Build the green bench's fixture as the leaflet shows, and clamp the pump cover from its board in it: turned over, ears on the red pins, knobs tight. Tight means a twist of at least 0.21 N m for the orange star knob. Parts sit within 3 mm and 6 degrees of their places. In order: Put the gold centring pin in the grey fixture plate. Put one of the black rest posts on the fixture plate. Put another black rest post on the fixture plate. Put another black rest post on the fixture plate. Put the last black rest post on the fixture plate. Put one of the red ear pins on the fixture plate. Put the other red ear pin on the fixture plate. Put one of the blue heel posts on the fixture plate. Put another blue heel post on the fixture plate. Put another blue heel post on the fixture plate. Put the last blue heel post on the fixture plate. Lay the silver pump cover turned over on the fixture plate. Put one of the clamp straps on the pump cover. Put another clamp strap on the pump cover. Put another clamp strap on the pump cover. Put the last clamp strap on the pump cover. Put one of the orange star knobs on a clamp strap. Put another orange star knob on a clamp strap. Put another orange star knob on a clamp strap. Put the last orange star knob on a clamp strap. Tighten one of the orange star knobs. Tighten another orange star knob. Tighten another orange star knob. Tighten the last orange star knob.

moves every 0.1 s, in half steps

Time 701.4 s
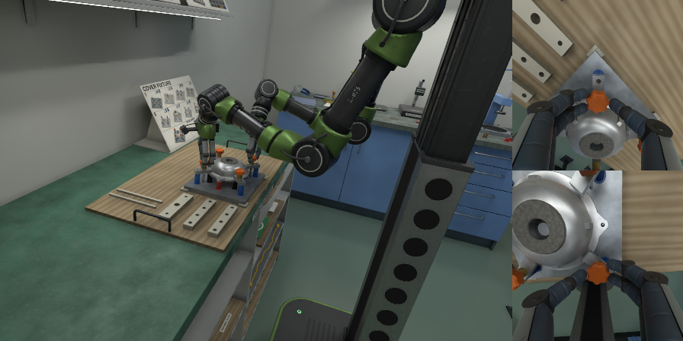C524 R510608522500600501520499598028t500476644i512521646m488521646e597572531 L469608501501600499451501587029t500525645i512478647m488479646e548568440

R501498498498460499500t500518495i500486496m500485495 L502498501501462503500t500485495i500513496m500512497
R501498498498532499500t500521492i500483494m500483494 L502498501501534503500t500478491i500517494m500517494
R501498498499588497500m500482494 L504498500499588502500t500481492
R501498498500624500500t500516494i500486496m500484495 L504498500500624500500t500482493m500516494
R502498501500640500500t500511496i500490497m500488496 L504496500502638501500t500487496i500512496m500511496
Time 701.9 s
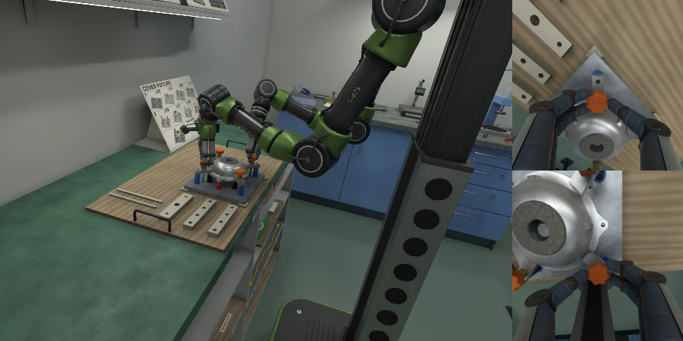C524 R509608522501600501540499592024t500479644i512519645m488520646e599573530 L469608501500600499471501596024t500522644i512481646m488481646e547568441

R502498501501644503500t500513496i500489497m500487496 L504496500503644499500t500488497i500511497m500510497
R500498500501636503500t500511497i500491498m500490497 L504496500503636499500t500491498i500509498m500508498
R501498498501594503500t500504499i500497499m500496499 L504498500501594498500t500496499i500503499m500503499
R501498498501538503500t500499500i500501500m500501500 L503498499501538498500t500501500i500500499m500499500
R504498497499466502500t500498500i500501500m500501500 L502498501500466500500t500502499i500499499
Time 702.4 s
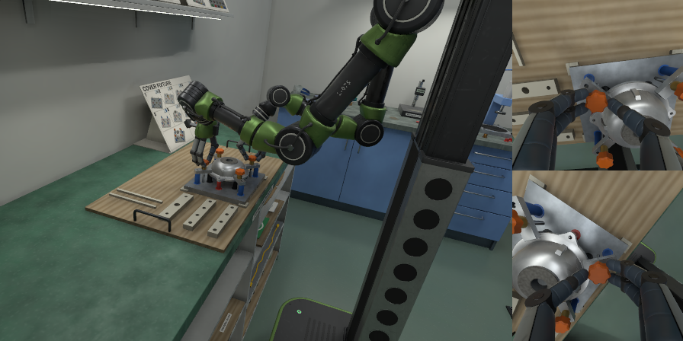C524 R509608522501600500594499533026t500479644i512521646m488522647e609573530 L469608501500600500550500587026t500522644i512478647m488480646e536563445

R504500497500412500500 L500498500500412500500
R504500497500376500500 L501498498500374500500
R501498498499360502500 L501498498500360500500i500501500m500501499
R503498499497354501500 L500500500501354503500t500499500
R503498499498362499500i500499499 L499498502501360503500
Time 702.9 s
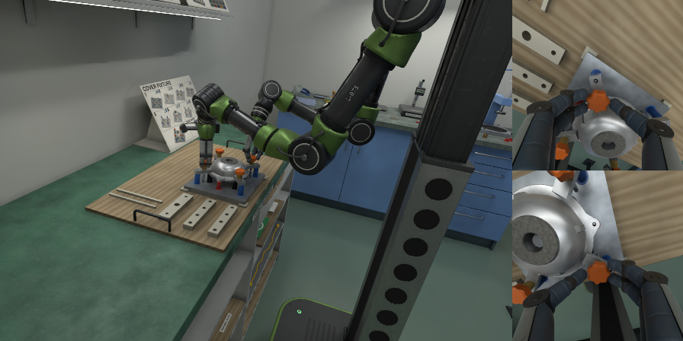C524 R510608522500600501539499592029t500476644i512522646m488522647e600573530 L469608501501600499471502596029t500525644i512478646m488480646e546567441

R501498498498402499500 L499498502503402504500
R501498498498448499500t500501499 L497496501503448504500t500498500
hold
R503498499t500501500
L503498499t500499500m500501500
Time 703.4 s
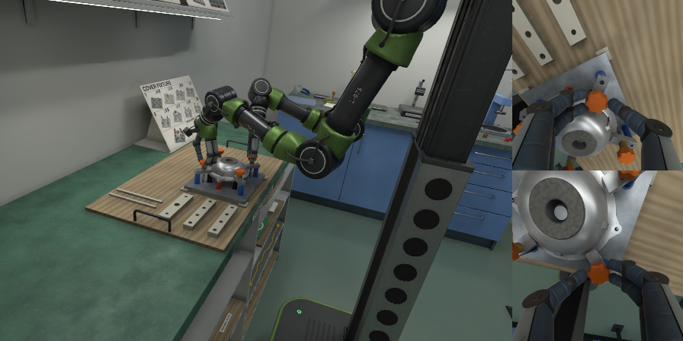C524 R509608522500600500496500600029t500477643i512522646m488522647e593572531 L469608501500600500433500574028t500523644i512478646m488478646e551569440

Rt500500502i500502501 Lt500500501m500500501
R503498499501504498500t500500501i500499500m500497499 L503498499499502502500t500494499i500506498m500505499
R503498499501514498500t500509497i500492498m500490497 L503498499499512502500t500488496i500511497m500510497
R501498498501550498500t500517493i500485495m500484494 L505500498497550501500t500485495i500513496m500512496
R501498498500592500500 L505500498498592499500t500485495i500514496m500512496
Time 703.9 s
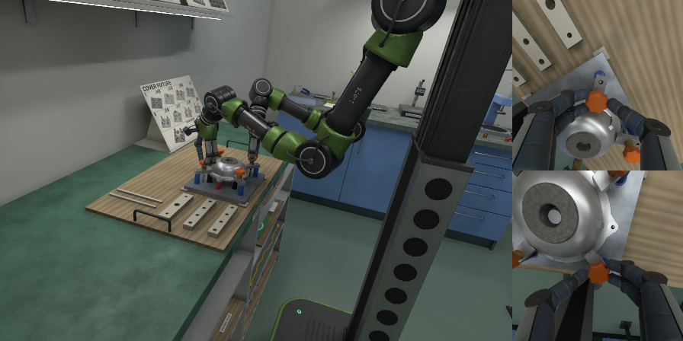C524 R509608522501600500513499599024t500479644i512520645m488520646e594572531 L469608501500600499446501584024t500522644i512480646m488481645e550569440

R501498498502624501500t500514496i500489497m500486496 L505498498498624499500t500487496i500512497m500510497
R502498501502638501500t500512496i500490497m500487496 L505498498501638498500t500485494i500513496m500511496
R502498501502644501500t500514496i500488497m500486496 L505498498501644498500t500483493i500514495m500513496
R502498501501638503500t500512496i500491497m500489496 L503498499501636498500t500486495i500512496m500510497
R500496500500594504500t500504499i500497499m500496499 L503498499501594498500t500496499i500504499m500503499
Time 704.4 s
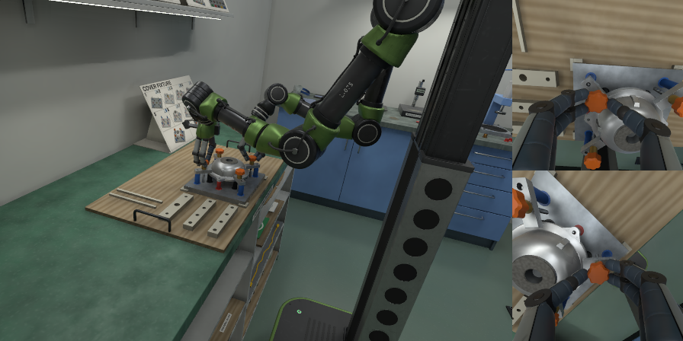C524 R509608522502600500590498543024t500479644i512520646m488520646e607573530 L469608501499600499541501591024t500521644i512480646m488481646e539564443

R501498498500538504500t500499500i500501500m500501500 L503498499501538498500t500501500i500499500m500499500
R501498498501466503500i500502500m500502500 L503498499501466498500t500502500i500499500m500499500
R504498497500412500500t500499500 L500498500500412500500
R504498497500376500500 L501500498500376500500
R502498497500360500500 L500498500502360501500
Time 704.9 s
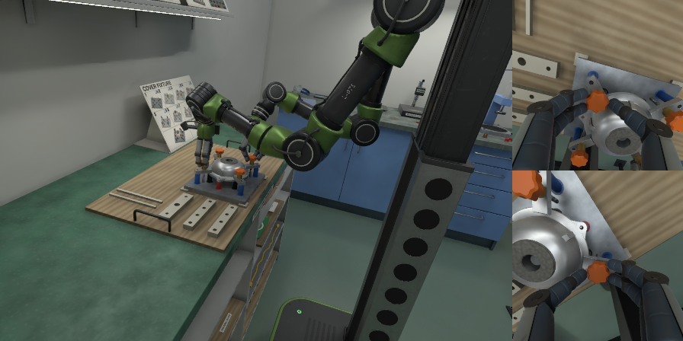C524 R509608522501600500574499568029t500477644i512522646m488522646e606573530 L469608501500600498513502599028t500524644i512478646m488479646e541566442

R503498499497356501500 L500498500503354504500
R501498498497362501500t500497501i500497501m500498500 L499498502503362504500t500503502i500502501m500501501
R501498498498406499500t500505499i500495499m500494499 L499498502503406504500t500495499i500506499m500505499
R501498498498462499500t500515495i500489496m500488496 L500498500503462504500t500485495i500512496m500511496
R501500498499534497500t500522491i500484494m500483494 L503496499501534503500t500477491i500517493m500517494
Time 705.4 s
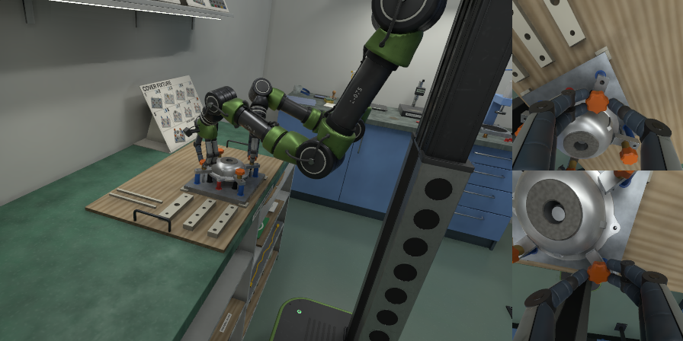C524 R510608522500600500502500600025t500479644i512521646m488520646e593572531 L469608501500600500436500577025t500522644i512480646m488481646e551569440

R500498500501588498500t500519492 L504496500499588502500t500481493
R500498500503624499500t500516494i500486496m500485495 L504496500498624499500t500486496i500513496m500511497
R500498500502640501500t500512496i500490497m500488496 L504496500500640500500
R502498501501644503500 L504496500501646498500t500484495i500514496m500512496
R502498501501636503500t500510497i500492497m500491497 L504496500501638498500t500487496i500511497m500510497
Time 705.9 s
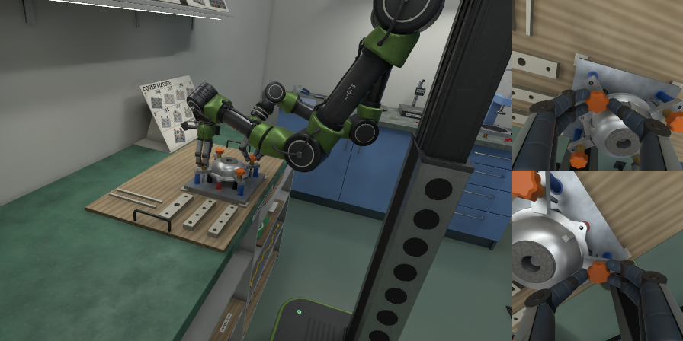C524 R509608522502600500574498567024t500479644i512520646m488520646e605573530 L469608501499600499512501599024t500522644i512480646m488482646e542566442

R500498500501594503500t500503499i500497499m500497499 L504496500501594498500t500496499i500504499m500503499
R501498498501538503500t500499500i500501500m500501500 L503496499501538498500t500501500i500500499m500499500
R503498499501466503500i500501500m500501500 L502498501501466498500t500502500i500499500m500499500
R504498497500412500500 L500498500500412500500i500500499
R504498497500376500500 L500498500500374500500
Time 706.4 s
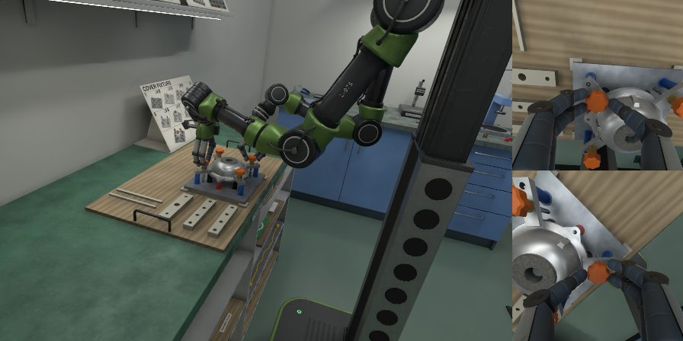C524 R509608522501600501580498560028t500477644i512522646m488522646e608573530 L469608501500600499523501597028t500524644i512478646m488479646e539564443

R504498497498360499500 L501498498501358503500m500501499
R503498499497354501500 L500498500501354503500
R503498499496362500500t500497501i500501500m500498500 L500498500503362504500t500502501i500499500m500499500
R501498498496406500500t500505499i500495499m500495499 L499496502503404504500t500493499i500506499m500506499
R501498498498462499500t500514496i500488497m500488497 L500498500503460504500t500484495i500512496m500512496
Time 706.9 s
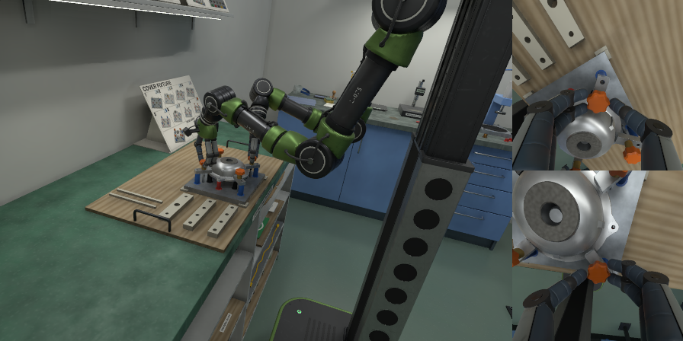C524 R510608522500600500501500600027t500477644i512522646m488521646e594572531 L469608501501600499436501577026t500523645i512479646m488481646e550569440

R501500498501534498500t500522491i500483494m500483494 L502496501501534503500t500478491i500517494m500517494
R500498500501588498500t500517494i500486496m500486495 L503498499499588502500t500481492
R500498500501624498500t500513496i500489497m500488496 L503496499500624500500i500517495
R500498500502640501500t500512496 L503496499500640500500t500482493i500516495m500515495
R500498500502644501500i500490497 L503496499503646499500i500515495m500514495
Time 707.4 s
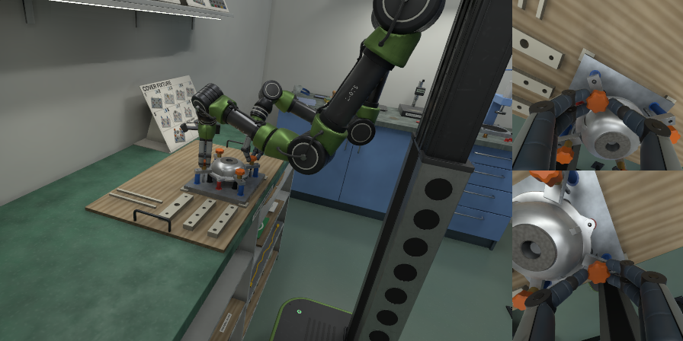C524 R509608522502600501566498575024t500479644i512520646m488520646e602573530 L469609501499600498501502600023t500522644i512480646m488483645e545567441

R500498500503636504500t500510497i500492497m500491497 L503496499503638499500t500487496i500511497m500510497
R500498500500594504500t500503499i500497499m500497499 L502496501503594499500t500496499i500504499m500504499
R500498500500538504500t500499500i500501500m500501500 L502496501501538498500t500501500i500499500m500499500
R503498499499466502500t500498500i500501500m500501500 L502498501501466498500t500502500i500499500m500499500
R503500499500412500500 L502498501500412500500
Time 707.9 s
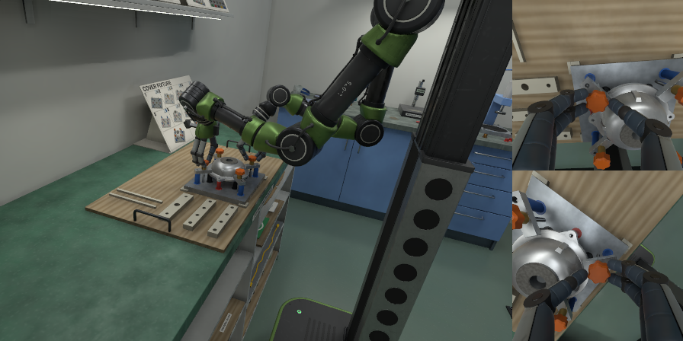C524 R509608522501600500589499545028t500477644i512522646m488522646e609573530 L469608501499600499539501592028t500524644i512478646m488480646e537563444

R504500497500376500500 L502498501500376500500
R502498497498360499500 L502498501502362501500m500501499
R504498497498354499500t500501500 L500498500502356501500i500500499
R503498499497362498500t500497501i500498500m500498500 L500498500503362504500t500499500i500502499m500501500
R503498499496404500500t500505499i500495499m500495499 L499498502503404504500t500490497i500509497m500508498
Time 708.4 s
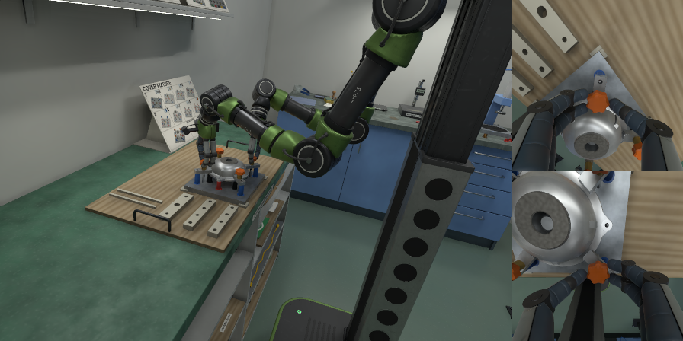C524 R510608522500600501511499599029t500475644i512522646m488521646e597572531 L469608501501600499444501583028t500524644i512479646m488480646e549568440

R501498498497460498500t500514496i500488497m500488497 L502498501503462504500t500481494i500515496m500514496
R501498498498532499500t500522492i500484494m500483494 L502498501501534503500t500480492i500516495m500517494
R501498498501588498500t500519492i500484494 L503498499499588502500t500481493i500518495m500518494
R501498498503626499500t500519493i500483494m500483494 L504498500500624500500i500517494m500517494
R500498500502640501500t500516495i500486496m500485495 L504498500500638500500t500482494i500516495m500516495
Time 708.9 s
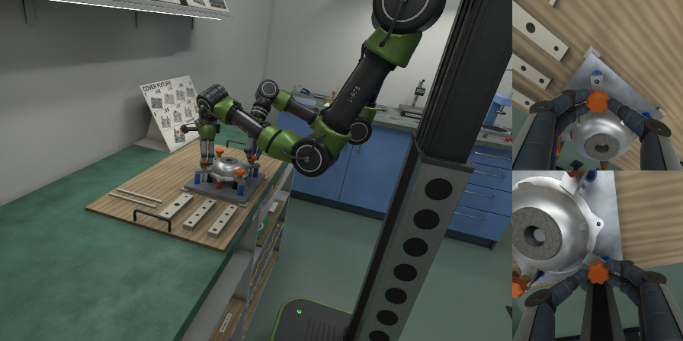C524 R509608522502600501539499592024t500479644i512520646m488520646e599573530 L469608501500600499470501596023t500522644i512481646m488482646e547568440

R500498500502644501500 L504498500501644498500t500483494i500515495m500514495
R500498500501636503500t500513496i500488497m500488496 L504498500501636498500t500488496i500511497m500511497
R500498500501594503500t500504499i500496499m500496499 L504498500501596498500t500496499i500504499m500504499
R501498498500538504500t500499500i500501500m500501500 L503498502501538498500t500501500i500499500m500499500
R503498499501466503500t500498500m500501500 L502498501500466500500t500502500i500499500m500499500
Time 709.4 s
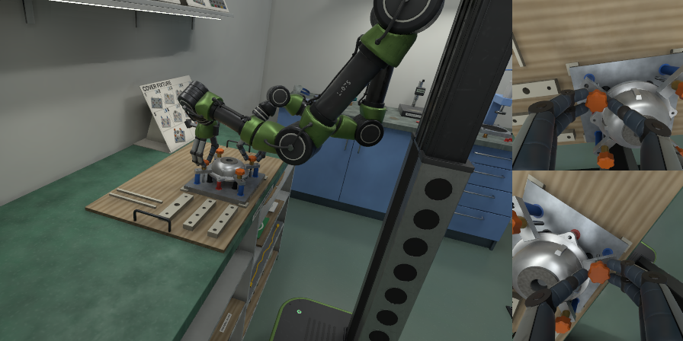C524 R509608522501600500594499535027t500478644i512522647m488522647e609573530 L469608501499600499549501587026t500523644i512478646m488480646e536563445

R504498497500412500500i500500499 L502500501500410500500
R503500499500374500500 L501500498502374501500m500501499
R502498497498360499500 L501500498502360501500
R503498499497354501500 L500498500501354503500i500501499
R503498499496362500500t500501499 L499496502503360504500
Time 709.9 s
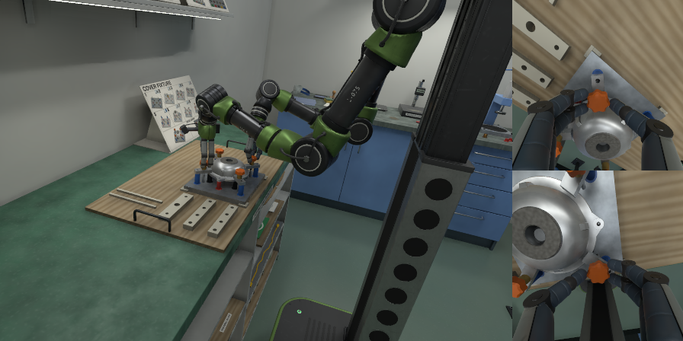C524 R510608522500600501529499596029t500476644i512522646m488522646e600573530 L469609501501600498461502592028t500525644i512479646m488480646e547568441

R503498499496402500500 L497496501503402504500
R501498498498448499500 L498498499503448504500
L500498500
Rt500501500 Lt500499500
hold
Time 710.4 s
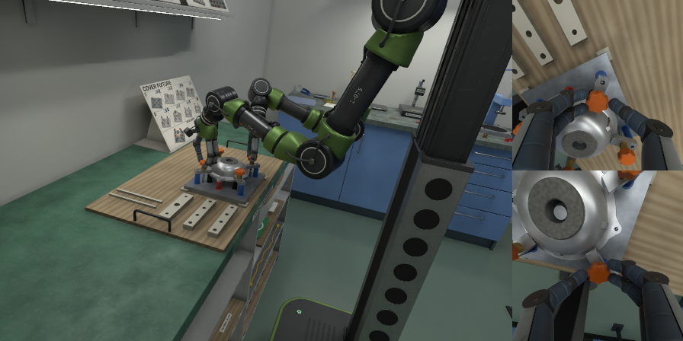C524 R510608522500600500497500600028t500477644i512522646m488522646e593572531 L469608501500600500433500574028t500524644i512478646m488479646e551569440

Rt500500501m500497499 Lt500499501i500498501m500498501
R503498499500502500500t500509498i500492498m500491497 L500498500500504500500t500502501i500499501m500499501
R503498499500512500500t500517494i500486496m500484495 L500498500502514501500t500494499i500505499m500506499
R501500498500550500500t500520492i500484495m500483494 L503498499500552500500t500484495i500514496m500514496
R501500498500592500500t500520492i500484495m500482494 L504498497500592500500t500478491i500519493m500519493
R501498498500626500500t500514496i500489497m500486496 L503498499500624500500t500481492i500517494m500516494
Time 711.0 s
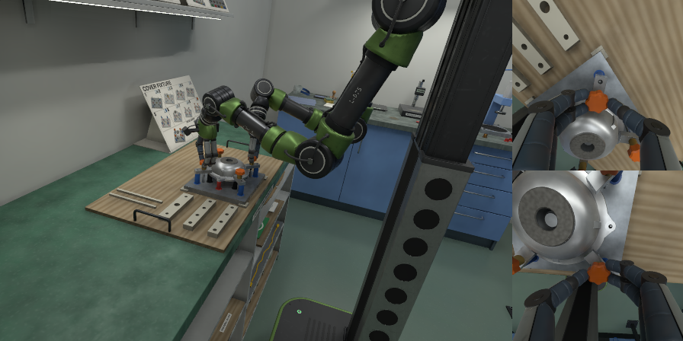C524 R509608522501600500521500598024t500479643i512520645m488520646e596572531 L469608501500600499453501588024t500522644i512480646m488481646e549568440

R502498501500638500500t500512497i500490498m500488497 L503498499500638500500t500481493i500515495m500515495
R502498501502644501500t500514496i500489497m500486496 L503496499500644500500t500483494m500513496
R500500500502636501500t500511496i500491497m500489496 L503496499500638500500t500488496i500511497m500510497
R501500498501594503500t500504499i500497499m500497499 L502496501503596499500t500496499i500504499m500504499
R501500498500538504500t500499500i500501500m500501500 L502496501503540499500t500501500i500499500m500499500
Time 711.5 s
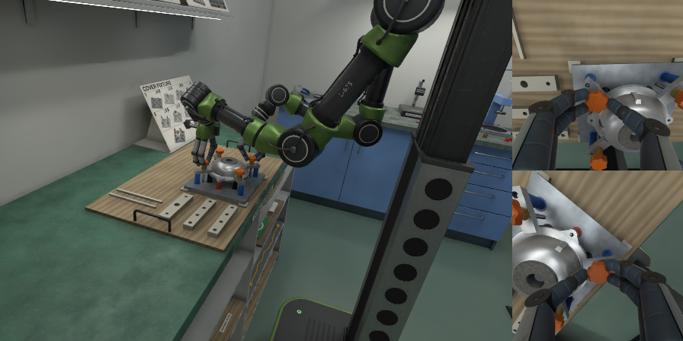C524 R509608522502600500593499538025t500479644i512520646m488520646e609573530 L469608501499600499547501589024t500521644i512479646m488481646e537563444

R502500497501468503500i500501500m500501500 L502498501501466498500t500502500i500499500m500499500
R504500497500412500500 L500498500500412500500
R504500497500376500500 L500498500501376498500
R501498498497360501500 L500498500502362501500m500501499
R503498499497356501500 L500498500502356501500i500500499
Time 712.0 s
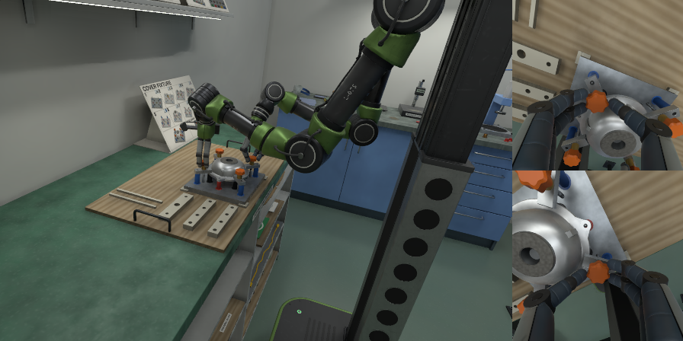C524 R510608522501600501566499575028t500477644i512522646m488522647e603573530 L469608501500600499502501600028t500524644i512478646m488479647e544567441

R503498499497362501500t500498501i500501500 L502498501501362503500t500502501i500499500
R501498498498404499500t500506498i500493498m500493498 L500498500503404504500t500494499i500506499m500506499
R501498498498460499500t500515495i500487496m500486496 L502498501503462504500t500485495i500513496m500513496
R501498498501534498500t500522491i500482494m500482493 L503498499501534503500t500478491i500518494m500518494
R500498500501590498500t500519492 L503498499500588500500t500481492
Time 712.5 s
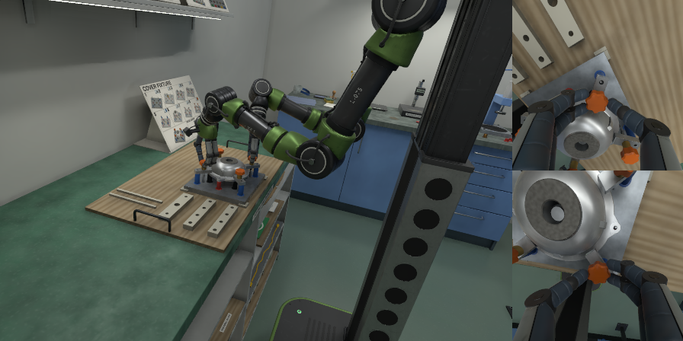C524 R510609522500600500501500600025t500479644i512521646m488520646e594572531 L469608501500600500437500578024t500521644i512479646m488480646e550569440

R500498500501626498500t500517494i500486495m500484494 L503498499498624499500t500482493i500517494
R500498500500640500500t500511497i500490497m500488497 L503498499500640500500i500516495
R500498500502644501500t500513496i500489497m500487496 L503498499500644500500t500483494i500515495m500515495
R500498500501636503500t500511497i500491498m500490497 L503496499503638499500t500488496i500511497m500511497
R500498500501594503500t500504499i500497499m500497499 L502496501501594498500t500496499i500504499m500504499
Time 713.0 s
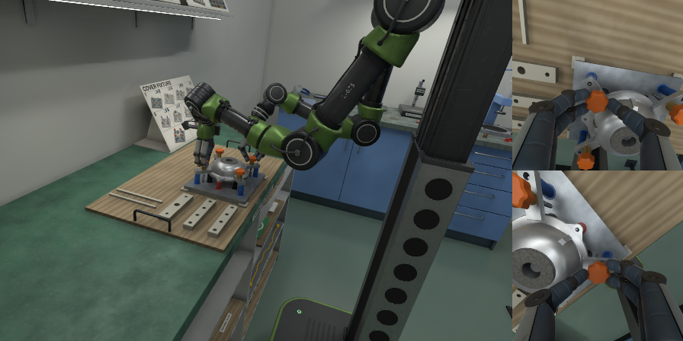C524 R509609522502600500586498551024t500479644i512520646m488520646e607573530 L469608501499600499533501594024t500521644i512480646m488481646e539564443

R501498498501538503500t500499500i500501500m500501500 L502498501501540498500t500501500i500499500m500499500
R501498498501466503500i500501500m500501500 L502498501500466500500t500502500i500499500m500499500
R504498497502412501500 L502498501500412500500
R503498499500376500500 L500498500500376500500
R503498499499360502500i500499499m500500499 L501500498503362499500
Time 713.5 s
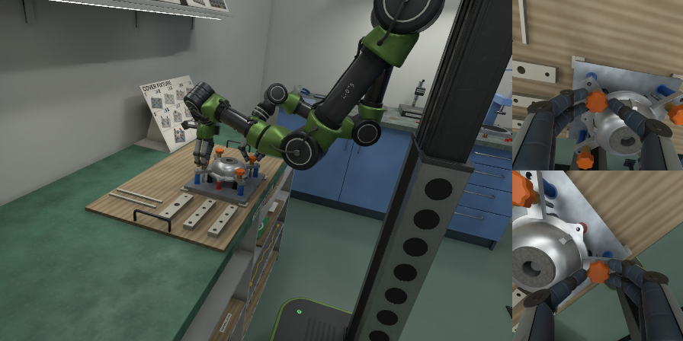C524 R509608522501600501574499567028t500477644i512522646m488522647e606573530 L469608501499600499513501599028t500524644i512478646m488478646e542566442

R503498499497354501500 L501500498502356501500i500500499m500502499
R503498499497362501500t500497501i500497500 L502498501503362502500t500503501i500499500m500501500
R501498498498404499500t500506499i500494499m500494499 L502496501503404504500t500494499i500506498m500506498
R501498498498460499500t500515495i500488496m500487496 L502498501503462504500t500485495i500513496m500512496
R501500498499534497500t500522491i500483494m500482494 L503498499499534502500t500478492i500518494m500517494
